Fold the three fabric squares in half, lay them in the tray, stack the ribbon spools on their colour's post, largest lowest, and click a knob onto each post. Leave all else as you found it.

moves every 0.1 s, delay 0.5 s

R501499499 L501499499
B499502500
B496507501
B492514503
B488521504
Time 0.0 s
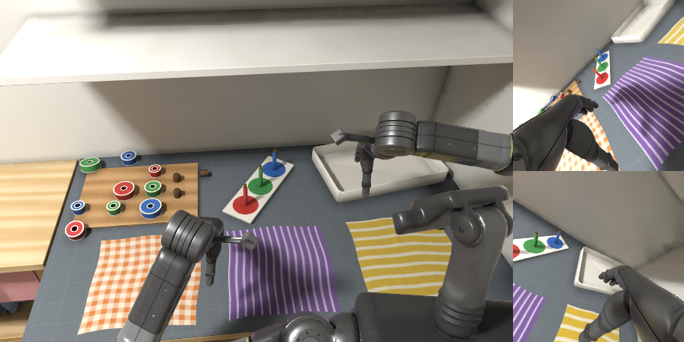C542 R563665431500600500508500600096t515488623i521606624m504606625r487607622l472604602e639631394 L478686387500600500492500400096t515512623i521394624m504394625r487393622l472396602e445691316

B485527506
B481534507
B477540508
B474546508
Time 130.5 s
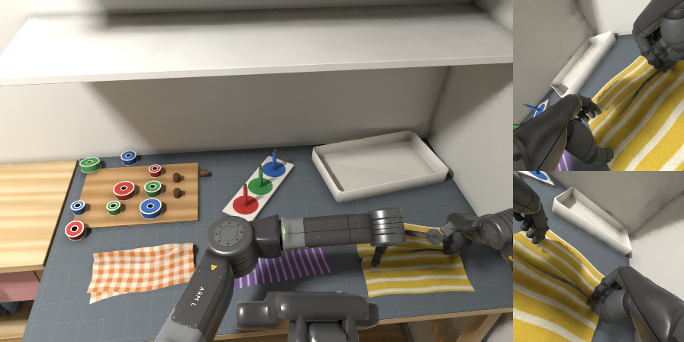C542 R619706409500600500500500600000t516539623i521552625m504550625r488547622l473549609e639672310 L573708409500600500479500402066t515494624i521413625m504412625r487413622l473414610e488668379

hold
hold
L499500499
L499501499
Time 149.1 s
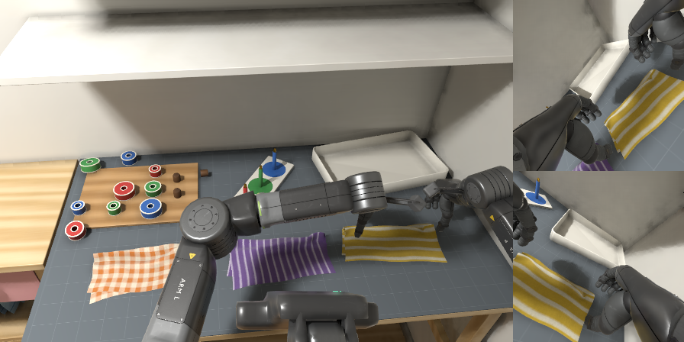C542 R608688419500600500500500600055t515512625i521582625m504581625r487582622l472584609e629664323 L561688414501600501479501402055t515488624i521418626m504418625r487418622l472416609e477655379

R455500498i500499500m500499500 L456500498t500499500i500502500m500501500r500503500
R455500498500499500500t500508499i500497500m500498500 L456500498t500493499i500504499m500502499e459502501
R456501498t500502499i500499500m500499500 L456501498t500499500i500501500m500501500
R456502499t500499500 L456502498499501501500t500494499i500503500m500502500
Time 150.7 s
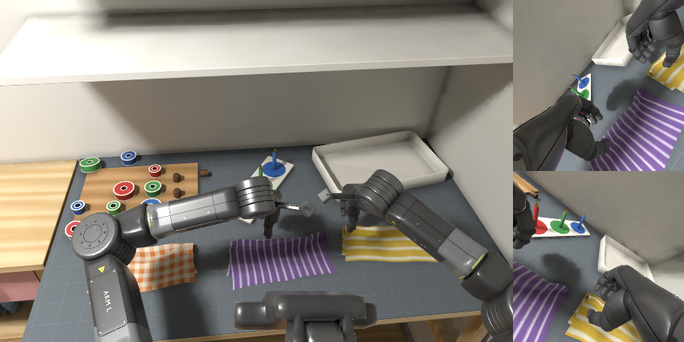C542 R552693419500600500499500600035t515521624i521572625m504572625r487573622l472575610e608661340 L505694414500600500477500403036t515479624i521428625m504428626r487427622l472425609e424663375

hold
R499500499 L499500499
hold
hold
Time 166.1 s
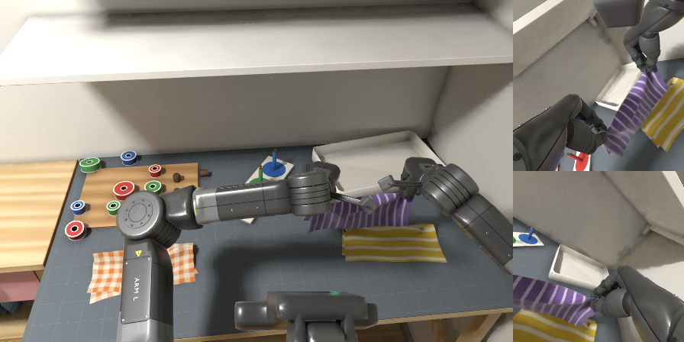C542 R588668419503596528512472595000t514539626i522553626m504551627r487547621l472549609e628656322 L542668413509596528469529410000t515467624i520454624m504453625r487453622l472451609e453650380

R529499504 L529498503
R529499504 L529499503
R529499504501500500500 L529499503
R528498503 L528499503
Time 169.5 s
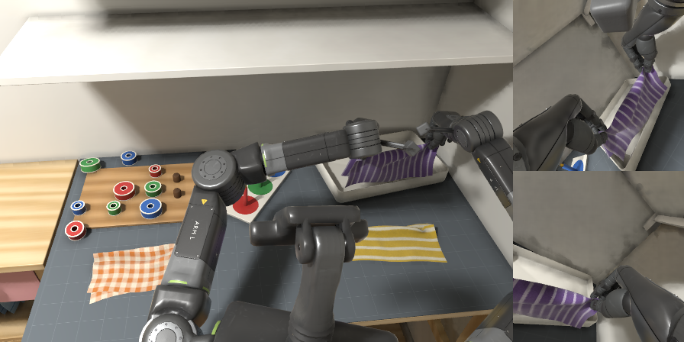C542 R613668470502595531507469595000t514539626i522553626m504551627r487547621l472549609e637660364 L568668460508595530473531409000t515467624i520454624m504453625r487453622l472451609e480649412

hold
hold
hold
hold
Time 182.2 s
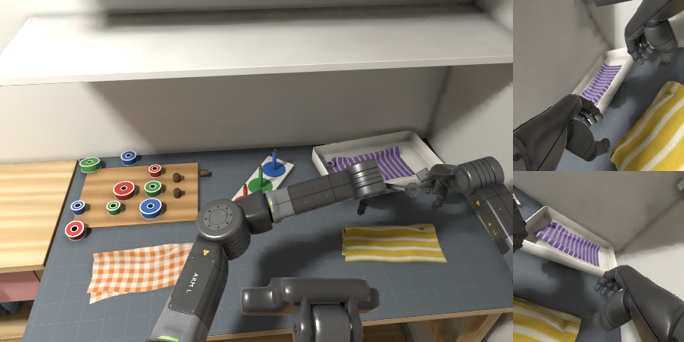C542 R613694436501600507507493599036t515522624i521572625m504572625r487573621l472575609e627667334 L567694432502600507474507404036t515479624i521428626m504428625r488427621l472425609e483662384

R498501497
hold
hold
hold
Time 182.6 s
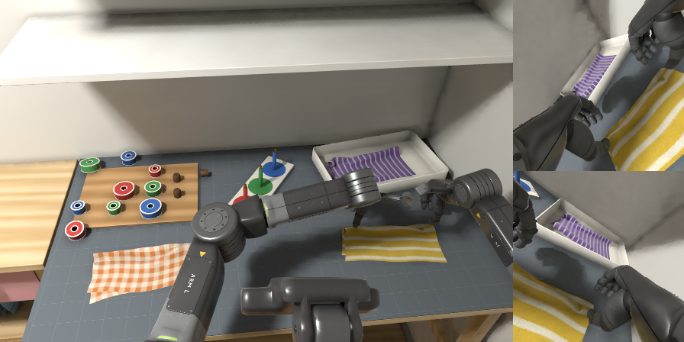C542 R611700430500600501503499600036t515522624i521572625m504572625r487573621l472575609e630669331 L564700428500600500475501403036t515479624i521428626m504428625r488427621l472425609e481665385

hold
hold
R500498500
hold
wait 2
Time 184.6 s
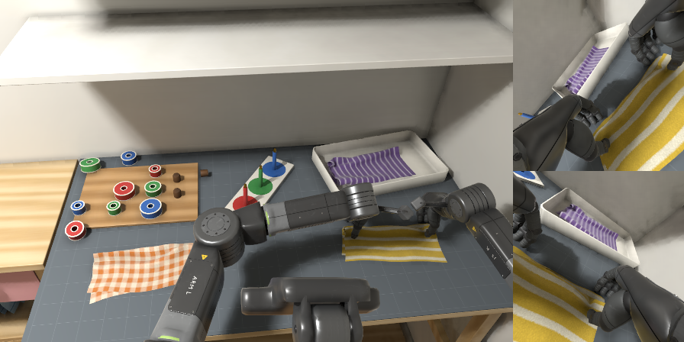C542 R611710429500600500503500600036t515522624i521572625m504572625r487573621l472575609e631673330 L565710428500600500476500403036t515479624i521428626m504428625r488427621l472425609e481670386

R499500499 L499501499
R499501499 L499502499
R499502499 L499502499
R499502499 L499503500
R499503499 L499503500
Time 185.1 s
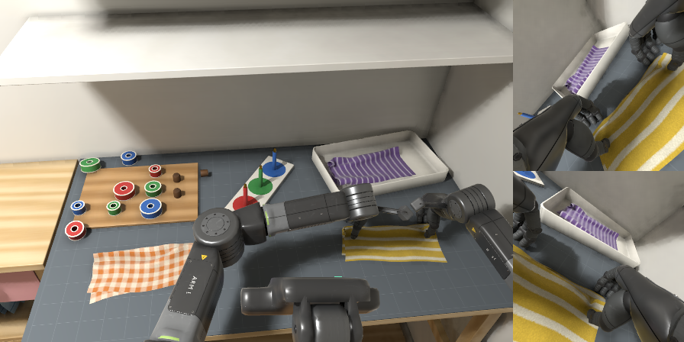C542 R611710429500600500503500600036t515522624i521572625m504572625r487573621l472575609e631673330 L565710428500600500475500403036t515479624i521428626m504428625r488427621l472425609e481670386

R499504500 Lt500501501
Rt500499501
hold
Rt500499501
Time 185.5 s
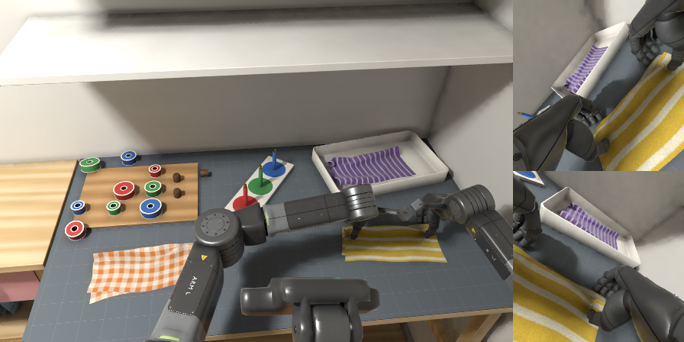C542 R611710429500600500503500600035t515522624i521572625m504572625r487573621l472575609e631674330 L565710428500600500475500403035t515478624i521428626m504428625r488427621l472425609e481670386

R499504499500499500500
L499503500500500500500
hold
R500504499t501503500i500498500m500497500r500498500l500498500 Lt500498500i500503500m500503500r500502500l500503500
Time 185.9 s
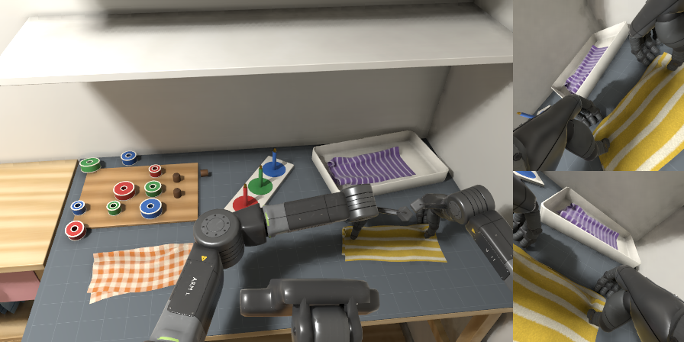C542 R611710429500600500503500600036t515522624i521572625m504572625r487573621l472575609e631674330 L565710428500600500475500403035t515478624i521427626m504428625r488427621l472425609e481670386

R500503499t500505500i500496500m500495500r500495500l500496500 L499502499t500495500i500506500m500505500r500505500l500505500
Ri500496500m500495500l500496500 Lm500505500l500505500
Rt500506500i500496500m500495500r500496500l500495500 Lt500495500i500506500m500505500r500504500l500505500
R499502500t500506499i500496500m500495500r500496500l500495500 Lt501494500i500506500m500505500r500504500l500505500
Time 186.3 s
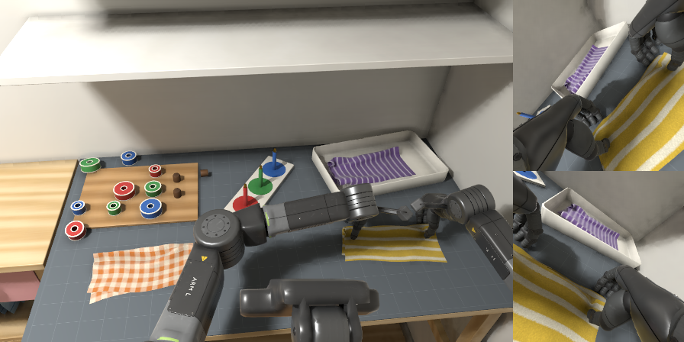C542 R611710429500600500502500600035t515522625i521572625m504572625r487573621l472575609e631674330 L565710428500600499475499403036t515479624i521427626m504428625r488427621l472425609e481670386

Rt500502499i500496500m500495500r500496500l500495500 L499501501i500506500m500505500r500504500l500505500
Ri500496500m500495500r500496500l500494500 Lt501498500i500506500m500505500r500504500l500505500
Ri500496500m500495500r500496500l501494500 Li500506500m500505500r500504500l501505500
Rt500501500i500496500m500495500r500496500l501494500 Li500506500m500505500r500504500l501505500
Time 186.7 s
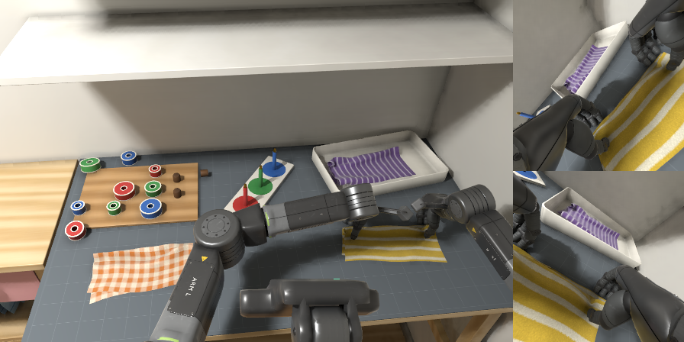C542 R611710429500600500502500600029t515523625i521568625m504567625r487568621l472570609e631674330 L565710428500600499475499403028t514477625i521434626m504434625r488433621l472431609e481670386

Ri500496500m500495500r500496500l500494500 Li500506500m500505500r500504500l500505500
Ri500495500m500495500r500496500l500494500 Li500507500m500505500r500505500l500505500
Ri500495500m500494500r500495500l500494500 Li500507499m500505500r500505500l500505500
Ri500495500m500494500r500495500l500494500 Li500506498m500506499r500505500l500505500
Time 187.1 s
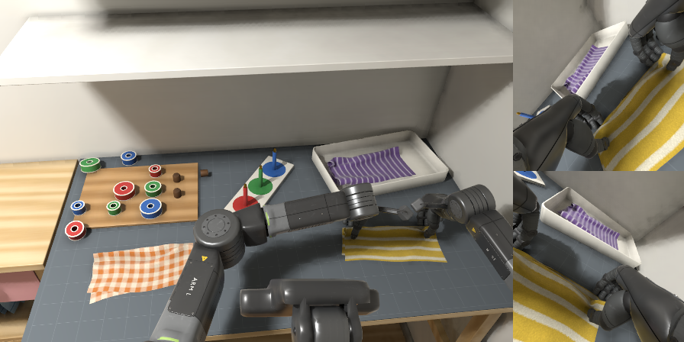C542 R611710429500600500502500600023t515523624i521563625m504560625r487563621l472563609e631674330 L565710428500600499475499403021t514477625i521442626m504440625r488438621l472438609e481670386

Ri500495500m500494500r500495500l500494500 Lm500506500r500505500l500505500
Ri500495500m500495500r500495500 L499502499m500505500r500505500l500505500
Ri500495500r500495500 Lt501488498i499501500m500500499r500506500
Ri500494499r500495500 Lt501482496i499504499m500501498r500505500
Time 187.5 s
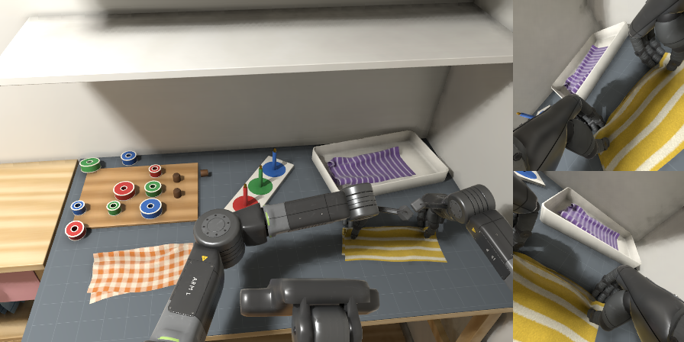C542 R611710429500600500502500600018t515523624i521557625m504554626r487557621l472555610e631674330 L565710428500600499475499403014t515477625i522449626m504447626r488444621l472444609e481670386

Rt500508499i500498499m500498499r500496500 Lt502479495i499507497m501502498
R499503499t501514498i499496498m501497498 L498502500i499507497
Rt501520496i499494498m501496498 Lt501486496m500504498
Rt502520496m501496498 Li499508497
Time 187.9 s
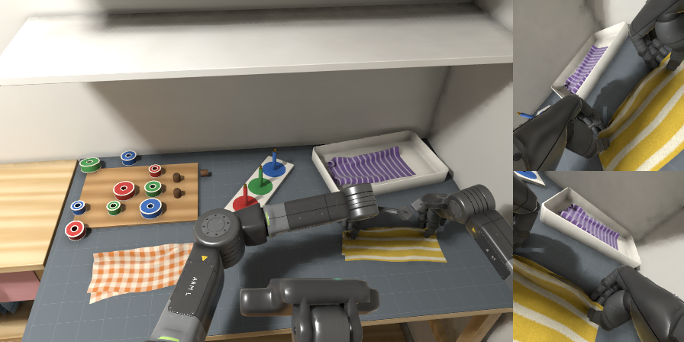C542 R611710429500600500502500600011t515523625i521551626m504548626r487551622l472549610e631674330 L565710428500600500475500403008t515475625i521452625m504452625r488450622l472450609e481670386

R500502501i500497499 L499503500m500505498
Lt501486496
Rt502517495i499494497
R499503500 Lt501485496m501505498
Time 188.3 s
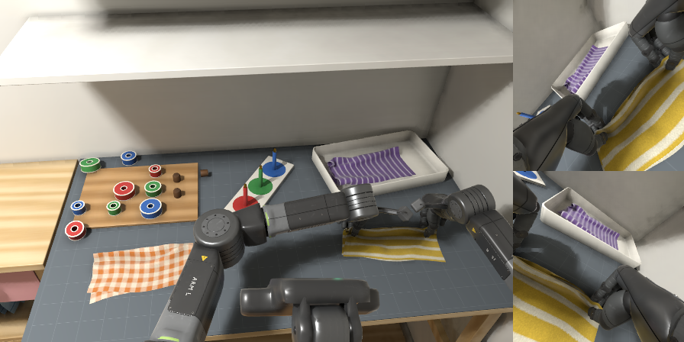C542 R611710429500600500502500600002t515527624i520544623m504545625r487547622l472549610e631674330 L565710428500600500475500403001t515467624i521452625m504450625r488453622l472451609e481670386

hold
hold
Rt502517495 L499502500m500506497
hold
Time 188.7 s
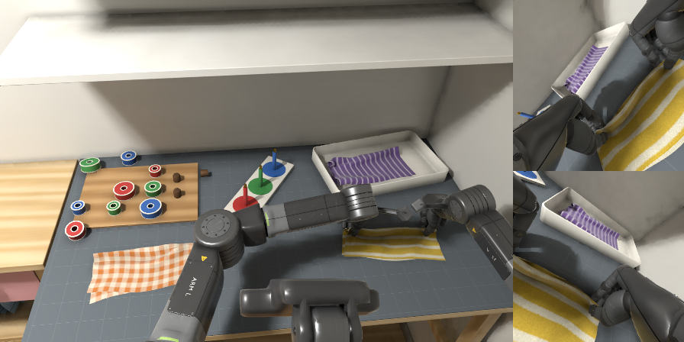C542 R611710429500600500502500600000t515530625i521545624m505545625r487547622l472549610e631674330 L565710428500600500476500403000t515467624i522453625m504451625r488453622l472451609e481670386

hold
R499502500 Lt501485495
hold
hold
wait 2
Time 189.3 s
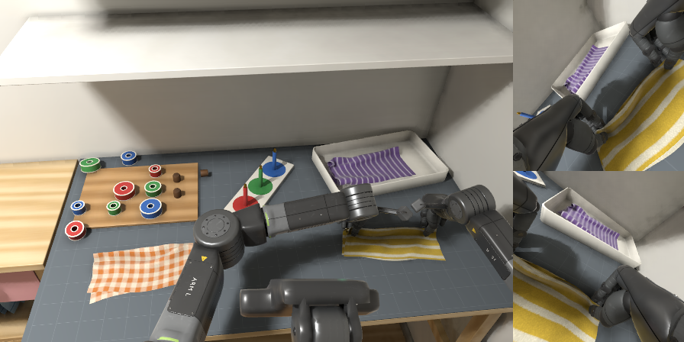C542 R611710429500600500502500600000t515530625i520544623m505545625r487547622l472549610e631674330 L565710428500600500475500403000t516467624i522453625m503451625r488453622l472451609e481670386

hold
hold
R499503500
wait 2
R500500499 L499499498
R500496498 L499495497
R500490496 L499490496m501505498
R499484495 L499484494
R499480494501501500500 L500480493
R500480494501501500500 L500480492501500499500
R501481494502501500500 L501482493502501499500
R502482495503501500500 L501483493503501499500
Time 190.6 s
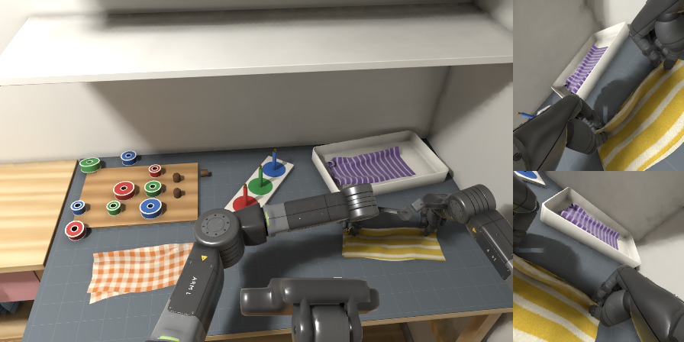C542 R611710429500600500502500600000t515530625i520544623m505545625r487547622l472549610e632673329 L565709427500600500476500403000t516466624i522452625m503452625r488453622l472451609e481670386

R502482495503502500500 L502483493503501499500
R502481496504503499500 L503482492504501499500
R503481496504503499500 L503482493504502499500
R503482497505502499500 L503482494504502499500
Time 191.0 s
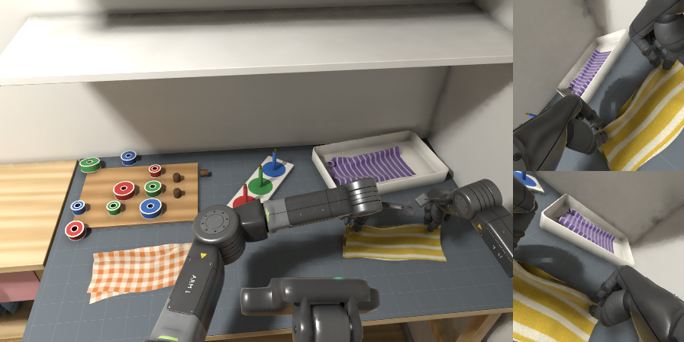C542 R611702427500600502503499600000t514530624i520544623m505545625r487547622l472549610e633671328 L565702425501600501475501403000t516466624i522453625m504452625r488453622l472451609e481666385

R503482498504502500500 L502482496504502499500
R502481499504502500500 L503482497505501499500e501489497
R502481499504502500500 L502482498505501498500
R502481499505502499500 L502482499504501498500
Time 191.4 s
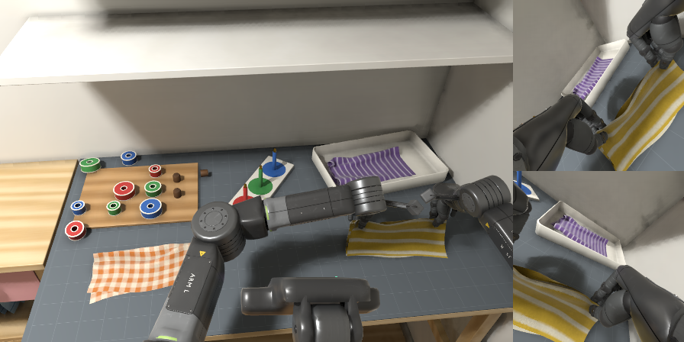C542 R613696426501600506506493600000t514530624i520544623m505545625r487547622l472549610e634668325 L567696423502600506474506404000t516466624i522453625m504452625r488453622l472451609e481663385

R502482499505502499500 L502482499504502499500
R502482500504501499500 L502482499504502499500
R502482501504501500500 L503481499504501499500
R503481502505501500500 L503481499504501498500
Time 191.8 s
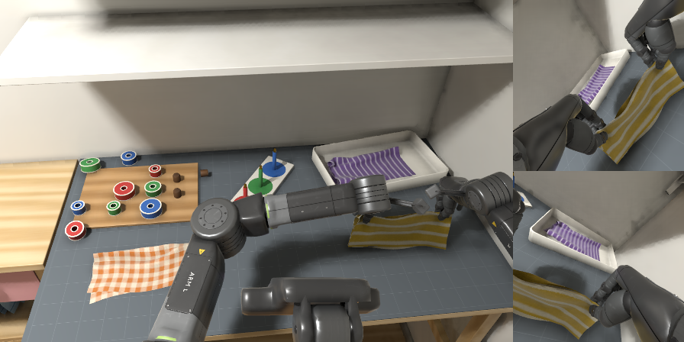C542 R614689426501599512509488599000t514530624i520544623m505545625r487547622l472549610e635666324 L568689422503599512472512405000t516466624i522453625m504452625r488453622l472451609e481659384

R503481502505502499500 L503481499505501498500
R503481502505502499500 L502482499505502498500
R502481503505501499500 L502481499505502498500
R502482503505501499500 L503481499505502498500
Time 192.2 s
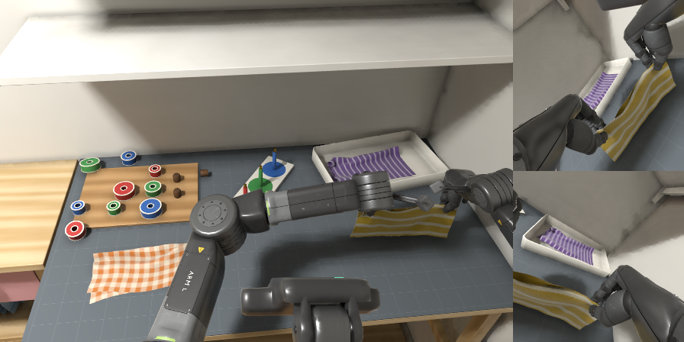C542 R615682426502598518510482598000t514530624i520544623m505545625r487547622l472549610e636665323 L570683422505598517470518406000t516466624i522452625m504452625r488453622l472451609e482657383

R502482503505501499500 L503481499505501498500
R502483503505501499500 L503482500505501499500
R501486503504501500500 L502486500504501499500
R501490503 L501490500
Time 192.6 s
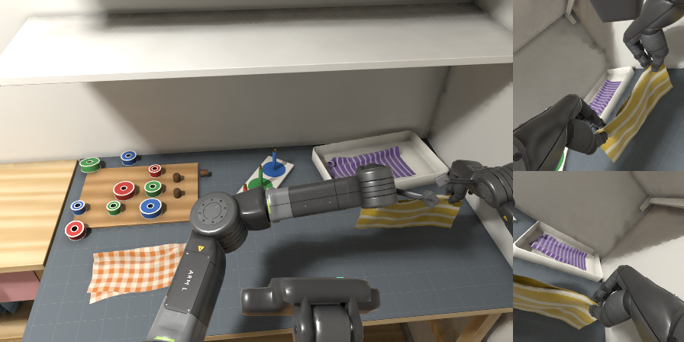C542 R617676427503597524512476596000t514530624i520544623m505545625r487547622l472549610e636663322 L571676422508597522469524408000t516466624i522452625m504452625r488453622l472451609e482654383

L500495499
R499497500501500500500
hold
hold
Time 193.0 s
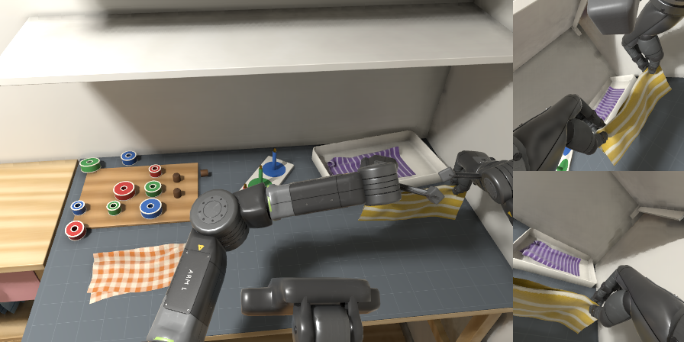C542 R618670429504595530513470594000t514530624i520544623m505545625r487547622l472549610e635662322 L573670422510595528468530410000t516466624i522452625m504452625r488453622l472451609e483651382

hold
hold
hold
B502500501
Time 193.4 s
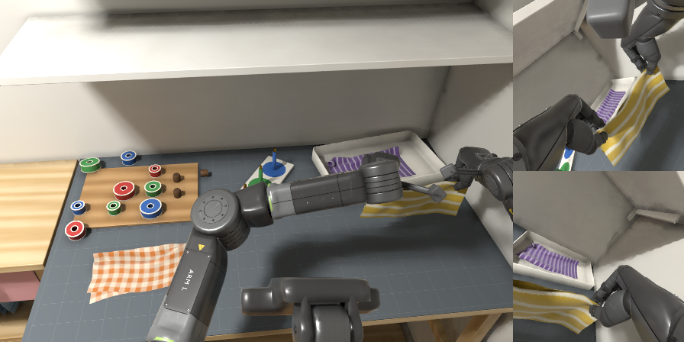C542 R618669430504595531514469594000t514530624i520544623m505545625r487547622l472549610e635661322 L573669423510595529468531410000t516466624i522452625m504452625r488453622l472451609e483651381

B510501503
B522502506
B534503509
L499502504 B543503511
B550504513
B553504514
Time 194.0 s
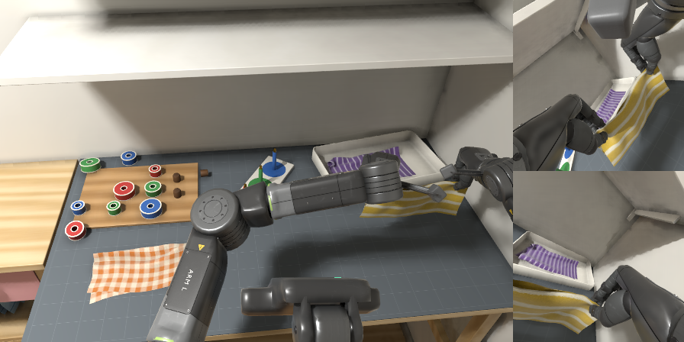C542 R618668430504595531513469594000t514530624i520544623m505545625r487547622l472549610e635661324 L573668423510595529468531410000t516466624i522452625m504452625r488453622l472451609e483651383

B552504514
B547504513
B541503511
B531502508
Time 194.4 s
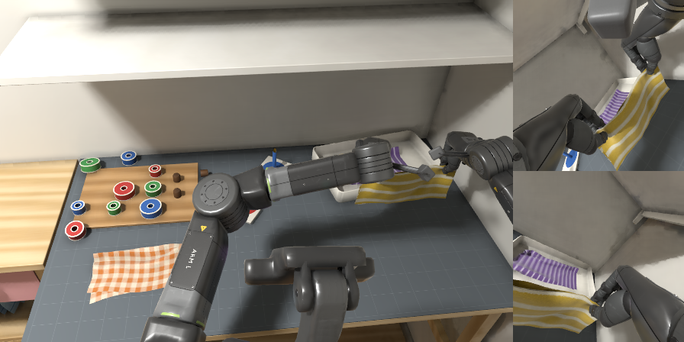C542 R616669451503595531510469595000t514530624i520544623m505545625r487547622l472549610e636662344 L571669443509595529471530409000t516466624i522452625m504452625r488453622l472451609e483652398

B519501505
hold
hold
hold
